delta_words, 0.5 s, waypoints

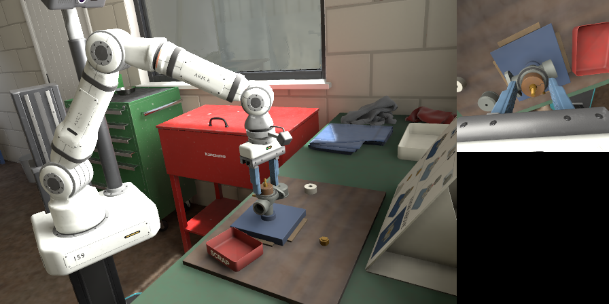R 48 399 797, 0 100 -1, -79 0 -62, 51. Base. Camera 1348, -4 35 94, 99 12 0

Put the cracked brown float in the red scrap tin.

R down 5 tipaway 0 close 19 B500500500
